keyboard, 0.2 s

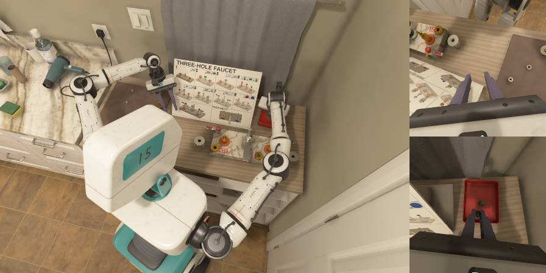R 321 1034 726, 17 92 35, 91 0 -42, 14. L -178 1008 744, 22 92 -33, -96 14 -25, 40. Base. Camera 1115, -1 86 50, 100 1 0

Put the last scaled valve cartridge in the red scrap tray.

R> x14 L> a29 f4 w33 k5 q8 j1
